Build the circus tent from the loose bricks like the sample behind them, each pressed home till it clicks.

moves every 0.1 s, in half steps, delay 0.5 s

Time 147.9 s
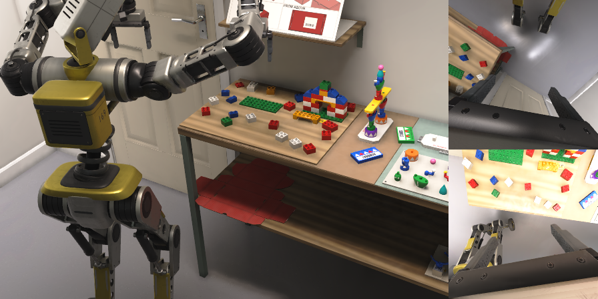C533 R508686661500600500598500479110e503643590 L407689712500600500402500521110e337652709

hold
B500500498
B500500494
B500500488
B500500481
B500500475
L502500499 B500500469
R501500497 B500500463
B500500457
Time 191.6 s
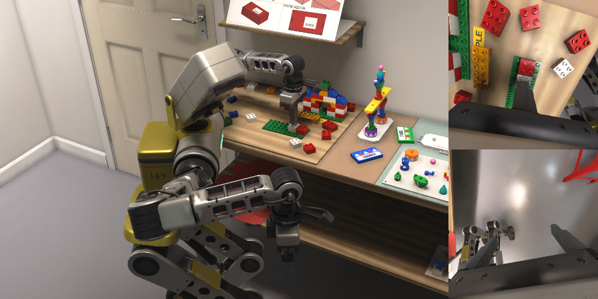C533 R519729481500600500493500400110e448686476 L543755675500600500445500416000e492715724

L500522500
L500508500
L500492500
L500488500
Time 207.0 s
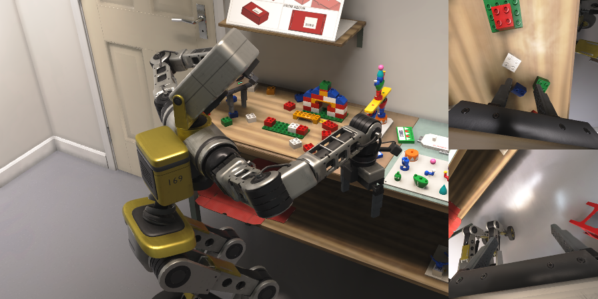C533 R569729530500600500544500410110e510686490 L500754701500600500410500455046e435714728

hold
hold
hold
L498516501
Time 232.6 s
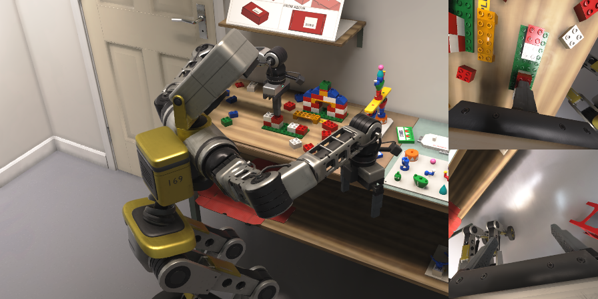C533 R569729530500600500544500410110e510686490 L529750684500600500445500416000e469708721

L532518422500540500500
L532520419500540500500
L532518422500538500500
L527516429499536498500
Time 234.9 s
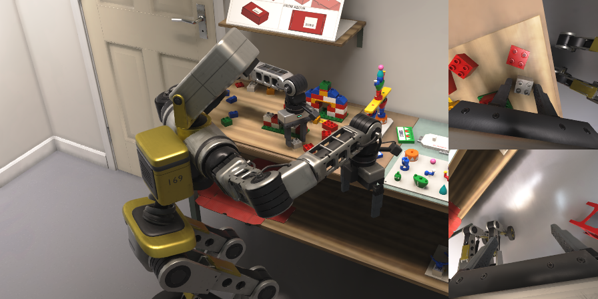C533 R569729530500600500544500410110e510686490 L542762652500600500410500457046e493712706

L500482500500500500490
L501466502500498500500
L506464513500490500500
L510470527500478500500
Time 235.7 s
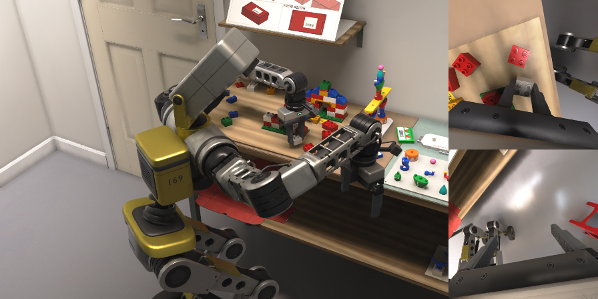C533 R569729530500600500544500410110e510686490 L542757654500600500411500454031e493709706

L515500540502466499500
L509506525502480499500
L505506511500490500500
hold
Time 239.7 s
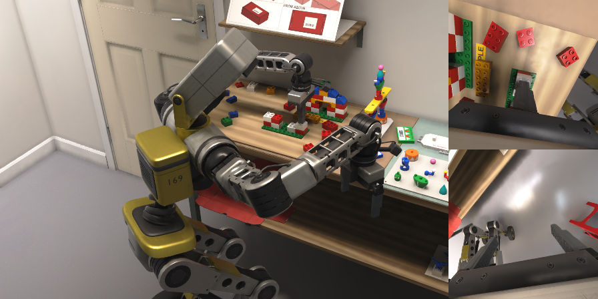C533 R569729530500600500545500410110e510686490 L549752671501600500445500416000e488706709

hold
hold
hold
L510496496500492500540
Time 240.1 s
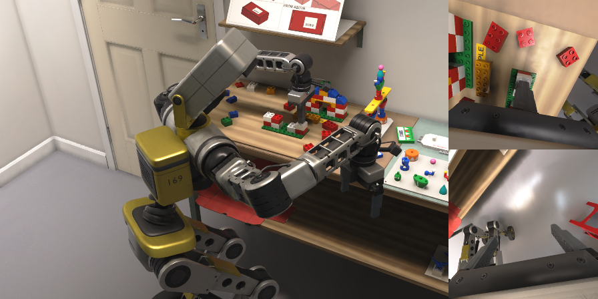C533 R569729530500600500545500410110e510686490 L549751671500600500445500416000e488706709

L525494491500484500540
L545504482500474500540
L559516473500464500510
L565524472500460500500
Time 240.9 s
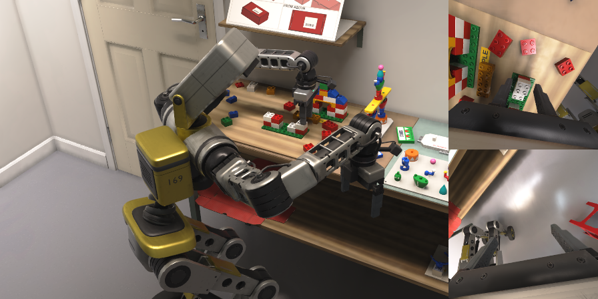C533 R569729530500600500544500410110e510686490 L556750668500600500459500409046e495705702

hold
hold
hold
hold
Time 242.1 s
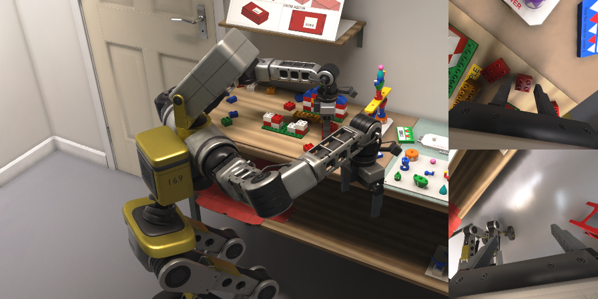C533 R569729530500600500544500410110e510686490 L569760662500600500487500401046e504710692

L500500500500500500460
L500500500500500500460
L500500500500500500460
L500500500500500500490
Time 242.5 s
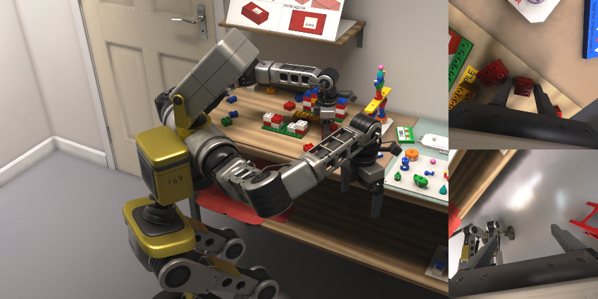C533 R569729530500600500544500410110e510686490 L569763662500600500487500401046e504711692

L500496500500500500490
L500480500500500500490
L500460500
L498442501500502500500
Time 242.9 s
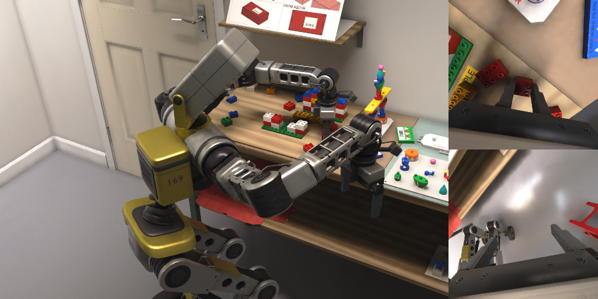C533 R569729530500600500545500410110e510686490 L569763662500600500487500401031e504711692

L489436505500506500500
L467448516500514500500
L445468529500522500500
L427486538498532501500
L418498542498536501500
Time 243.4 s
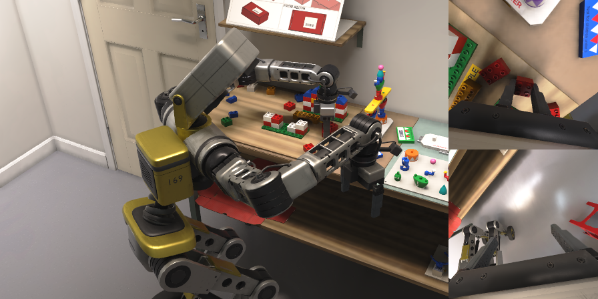C533 R569729530500600500544500410110e510686490 L569755662500600500486500401031e503707692

L418504542498536501500
L424506537501532502500
L446514526501524502500
L467522516499516503500
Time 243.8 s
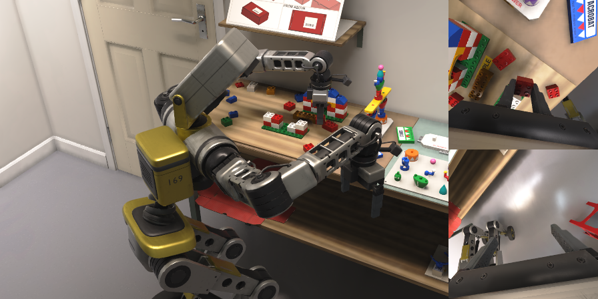C533 R569729530500600500545500410110e510686490 L558747668501600500470500405031e495703702

L489528505499508503500
L503528498
L507518496
hold
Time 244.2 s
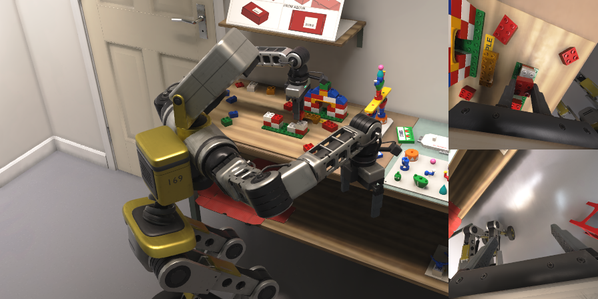C533 R569729530500600500544500410110e510686490 L543748675501600500450501413031e482706714

hold
hold
hold
hold
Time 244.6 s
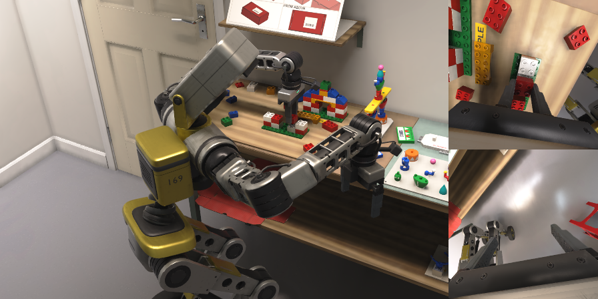C533 R569729530500600500545500410110e510686490 L541754676499600500445499416031e482708715

hold
L502506499
L503514498
L505512497
L505504497
L502506499
L500508500
L498504501
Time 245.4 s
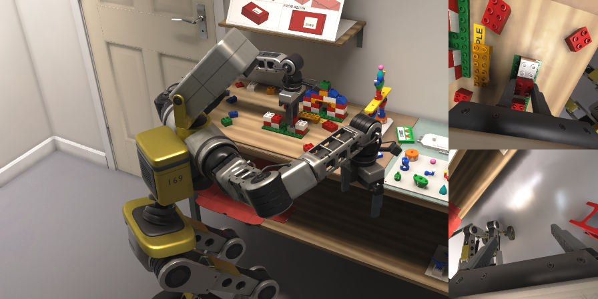C533 R569729530500600500544500410110e510686490 L542755676499600500445499416031e482709714

L498502501500500500510
hold
hold
hold
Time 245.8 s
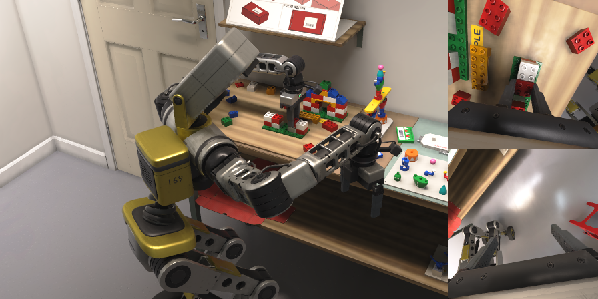C533 R569729530500600500544500410110e510686490 L542756675500600500445500416031e482709714

L500496500
L500474500
L500454500
L500466500
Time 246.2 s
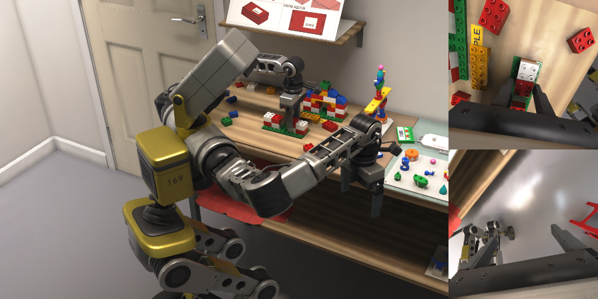C533 R569729530500600500545500410110e510686490 L542756676500600500445500416041e482709714

L500488500
hold
hold
L500502500500500500460
hold
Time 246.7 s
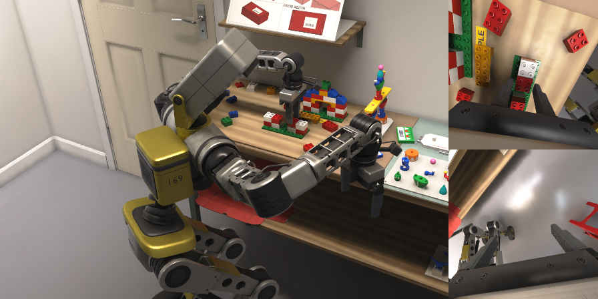C533 R569729530500600500544500410110e510686490 L542750676500600500445500416041e482706714

hold
hold
L500502500
L500512500
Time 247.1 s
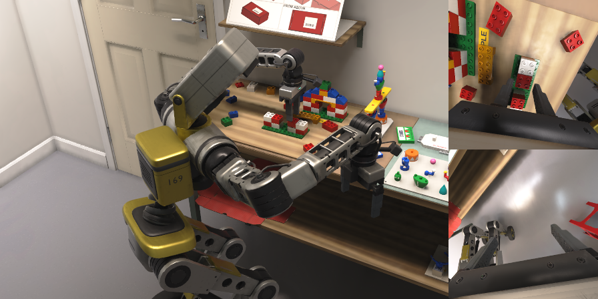C533 R569729530500600500544500410110e510686490 L542749676500600500445500416028e482706714

L500522500
L500524500
L500528500
L500524500
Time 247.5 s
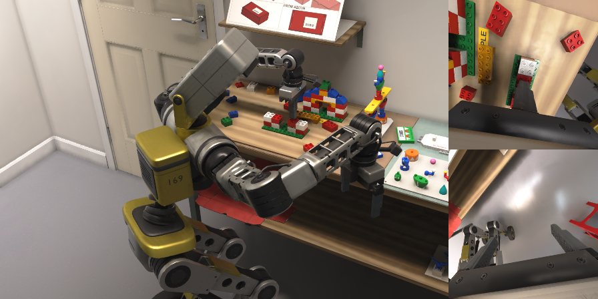C533 R569729530500600500544500410110e510686490 L542750676500600500445500416000e482706714

L500522500
L500506500
L500492500
L500488500
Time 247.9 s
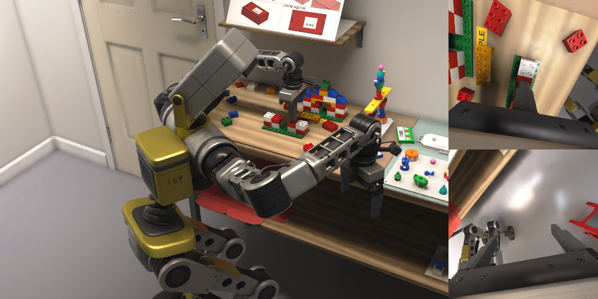C533 R569729530500600500545500410110e510686490 L542752676501600500445500416000e482708714

hold
hold
hold
L506498482500512500540e509492492
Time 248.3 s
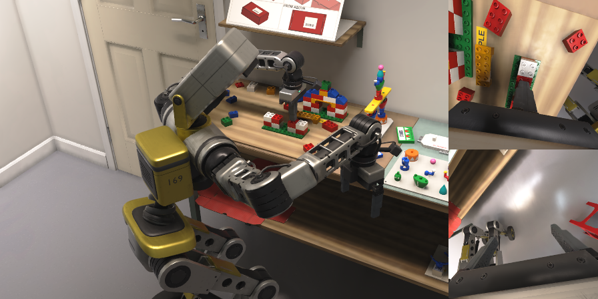C533 R569729530500600500545500410110e510686490 L542751676499600500445500416000e482707714

L514498461500524500540e523490481
L520498441500536500535
L524500424500544500500
L526500413500550500500
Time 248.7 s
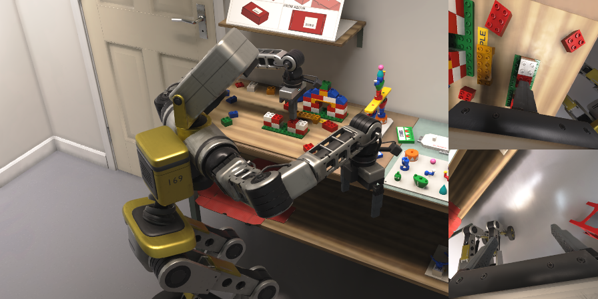C533 R569729530500600500544500410110e510686490 L542750676500600500445500416000e482707714

L528500412499552498500
L525508419499548498500
L521518431500540500500
L513526457500526500500
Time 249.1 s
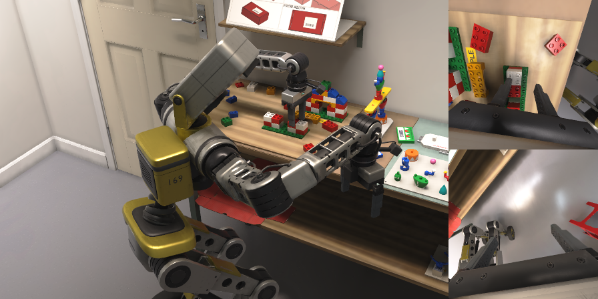C533 R569729530500600500544500410110e510686490 L546750663499600500426500433047e490705707

L506526482499512498500
L502516496
L502506499500500500500
hold
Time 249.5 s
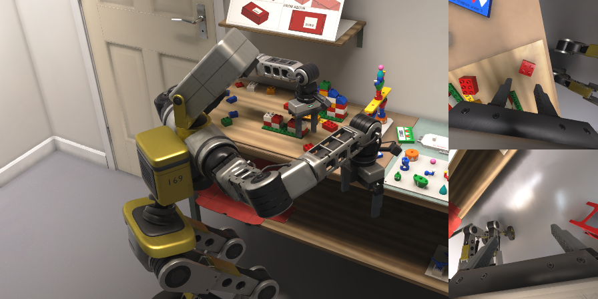C533 R569729530500600500544500410110e510686490 L552752644500600500406500466047e501706696

L498500501
hold
hold
hold
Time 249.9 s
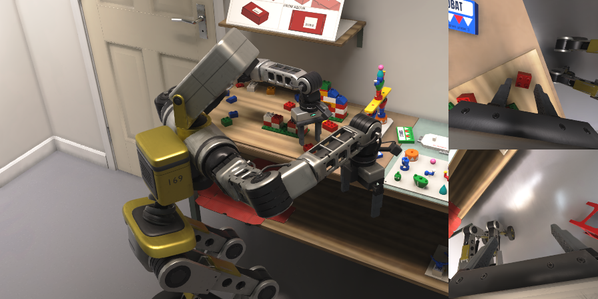C533 R569729530500600500544500410110e510686490 L552755643500600500405500469047e502708694

L500516500
L498532501
L498534501
L500526500
L500516500
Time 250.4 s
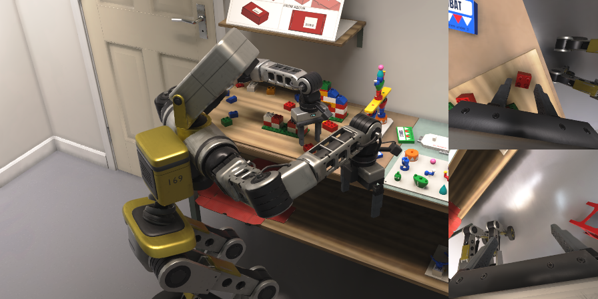C533 R569729530500600500544500410110e510686490 L552755643500600500405500469047e502708694

L501508502500498500460
L501502502500498500460
L500502500500500500469
hold
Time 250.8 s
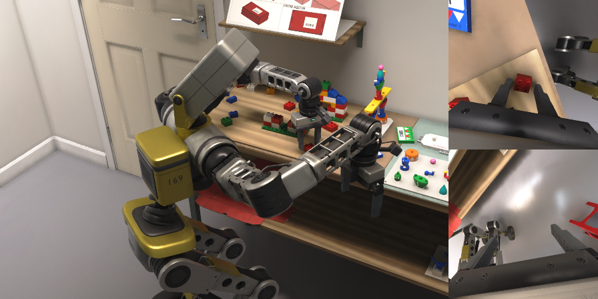C533 R569729530500600500545500410110e510686490 L552761643500600500405500469047e502711695

L500498500
L500482507500496500500
L497462518500488500500
L496452543500470500500
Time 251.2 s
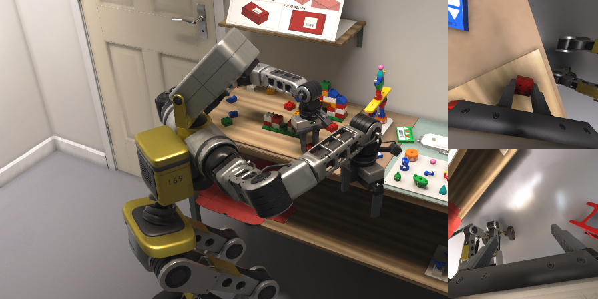C533 R569729530500600500544500410110e510686490 L552763643500600500405500468031e502712695

L493448565500454500500
L490450579500446500500
L489456582500444500500
L491470574500448500500
L493486561500458500500
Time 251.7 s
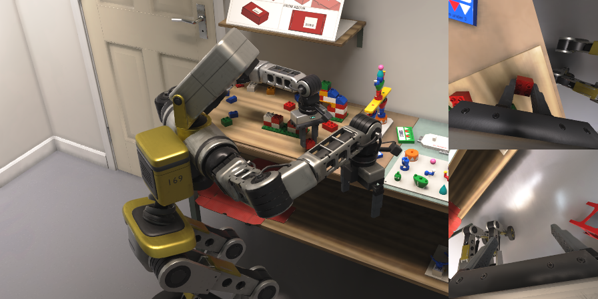C533 R569729530500600500545500410110e510686490 L552756648500600500410500457031e500708698

L496506540501474502500
L498518520501486502500
L500516507
hold
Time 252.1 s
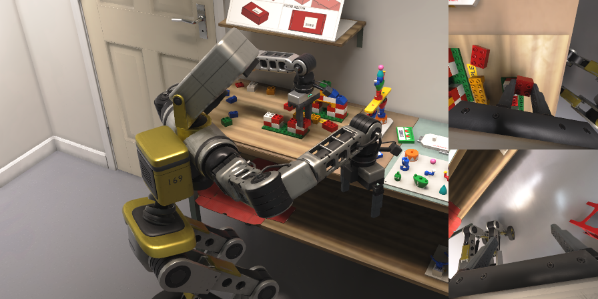C533 R569729530500600500544500410110e510686490 L549746667500600500437500422031e491704706

hold
hold
hold
hold
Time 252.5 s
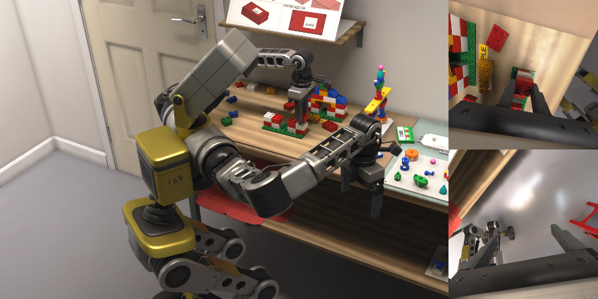C533 R569729530500600500544500410110e510686490 L549749671500600500445500416031e489706709

hold
L500508500
L500514500
L498512501
L497504502
L498506501
L500510500
L502506499500500500500
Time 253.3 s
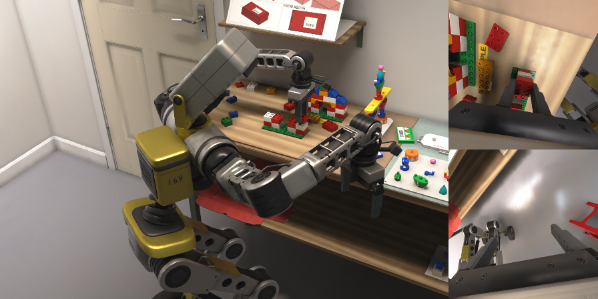C533 R569729530500600500544500410110e510686490 L549750671499600500445500417031e489706709

L502504499500500500510
hold
hold
hold
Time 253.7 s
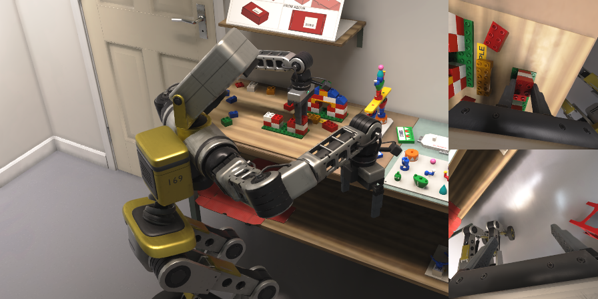C533 R569729530500600500544500410110e510686490 L549751671500600500445500417031e488707709

L500494500
L500474500
L500456500
L500466500
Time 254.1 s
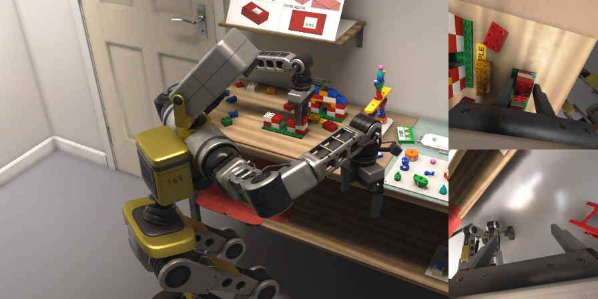C533 R569729530500600500545500410110e510686490 L549751671500600500445500417041e489707709

L502488499
hold
hold
L500500500500500500460
hold
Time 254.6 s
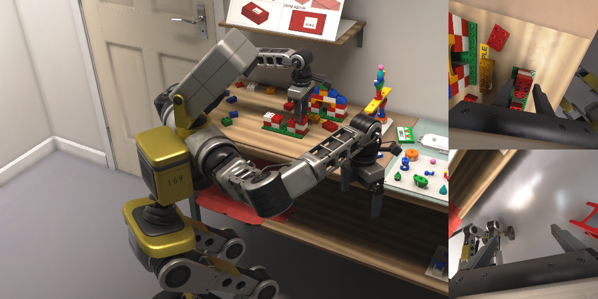C533 R569729530500600500544500410110e510686490 L549745671500600500445500416041e489704708

hold
hold
L500502500
L500512500
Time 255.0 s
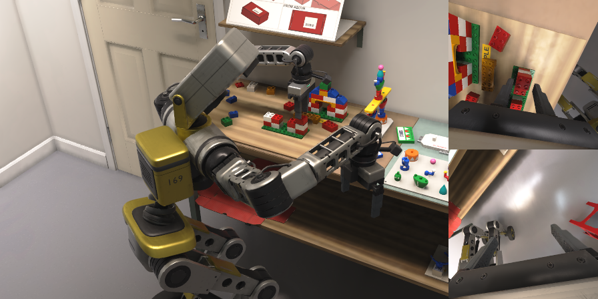C533 R569729530500600500545500410110e510686490 L549745671500600500445500417041e489704708

L500522500
L501526502
L501526502e498508504
L501526502e497502502
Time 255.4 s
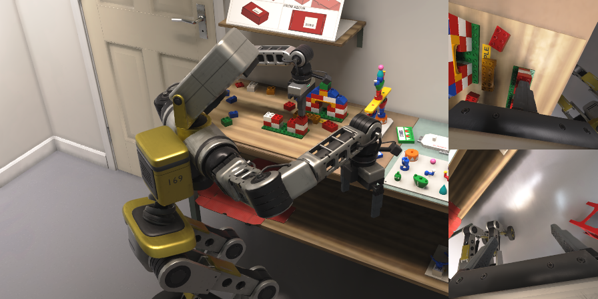C533 R569729530500600500544500410110e510686490 L549745671500600500445500417000e489704708

L501522502e498502501
L501508502e500502500
L501492502
L500488500
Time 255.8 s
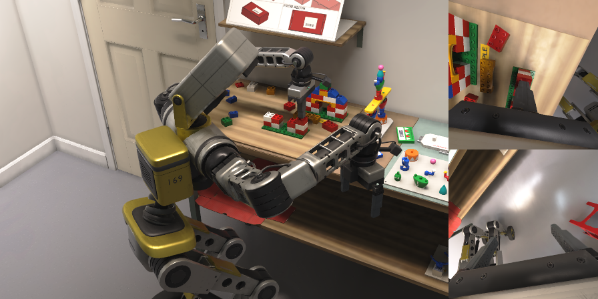C533 R569729530500600500544500410110e510686490 L549747671501600500445500417000e489705709

hold
L500498500
hold
L498500504500502500540
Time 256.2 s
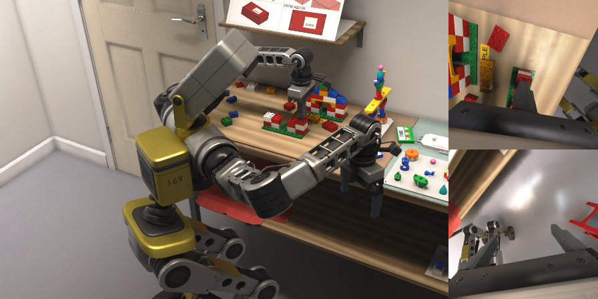C533 R569729530500600500545500410110e510686490 L549747671500600500445500416000e489704708

L487498517503512505500
L477496535509522511500
L472500553513530513500e482480509
L472510565515536517500e477472509
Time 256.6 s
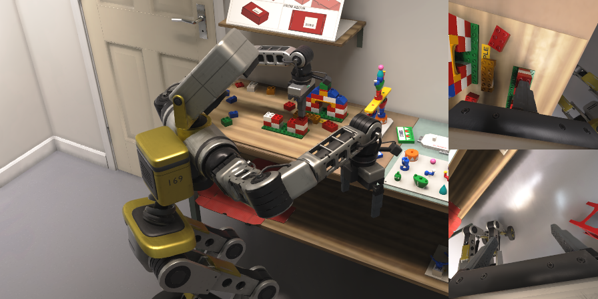C533 R569729530500600500544500410110e510686490 L549745671500600500445500417000e489703708

L486524572518532517500e489478502
L503536573517520516500e502496496
L515534559501496502500
L517526543487476487500
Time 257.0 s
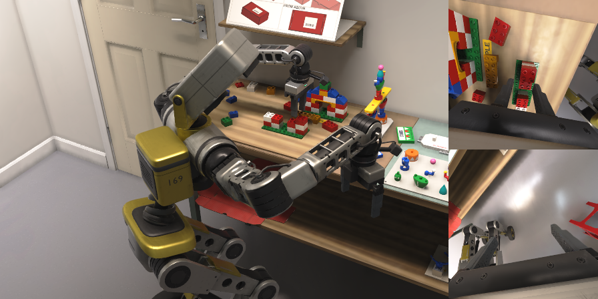C533 R569729530500600500544500410110e510686490 L545745678494600506433500426040e486701710

L519518535479464478500
L517514527477462474500
L514510519481468477500
L509506511489478483500
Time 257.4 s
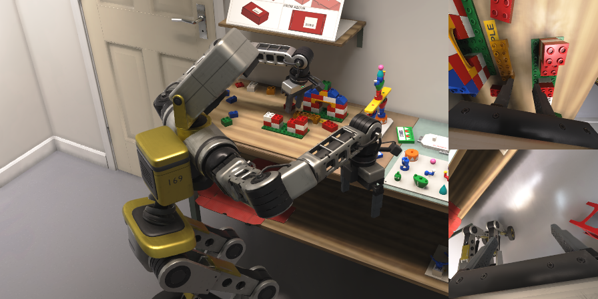C533 R569729530500600500544500410110e510686490 L545752694488598513426500433040e485700710

L505502504495490491500
hold
hold
hold
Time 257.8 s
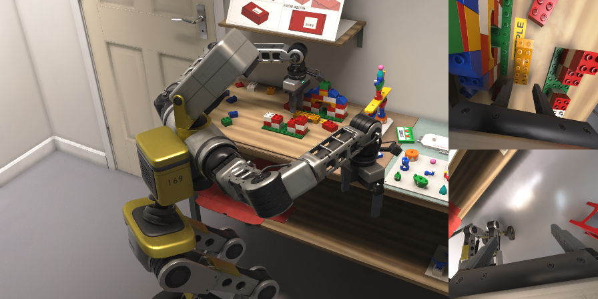C533 R569729530500600500545500410110e510686490 L548755699502600498443500418040e477705717

hold
L502514499
L502528499
L501530497
L500522500
L500514500
